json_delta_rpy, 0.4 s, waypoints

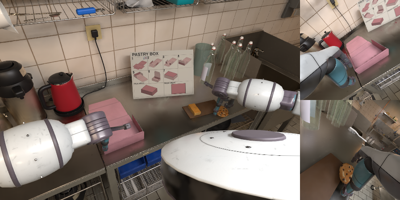R 606 -612 931, 0 -2 -100, 6 -100 2, 71, tips 21 -4 153, 22 120 155, 9 54 93. L 593 125 1045, 0 0 -100, -100 4 0, 37, tips 21 -29 153, 29 -87 154, 6 -87 154. Base. Camera 75 191 1700, 67 -37 -64, -46 -89 3

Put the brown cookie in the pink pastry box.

{"right": {"position": {"x": -1.6, "y": -1.0, "z": -8.3}, "rotation": {"roll": -0.3, "pitch": 0.0, "yaw": -3.0}, "thumb": {"thumb_x": 0.0, "thumb_y": 0.1, "thumb_z": -0.6}, "index": {"index_x": 0.0, "index_y": -0.1, "index_z": 0.0}, "middle": {"middle_x": 0.0, "middle_y": 0.0, "middle_z": -0.3}}, "left": {"position": {"x": 0.1, "y": -0.1, "z": -0.2}, "thumb": {"thumb_x": -0.3, "thumb_y": -0.5, "thumb_z": 0.1}, "index": {"index_x": 0.0, "index_y": -0.1, "index_z": 0.0}, "middle": {"middle_x": 0.0, "middle_y": 0.2, "middle_z": 0.0}}, "base": {"forward": 0.1, "left": 0.0, "turn_left": 0.0}}
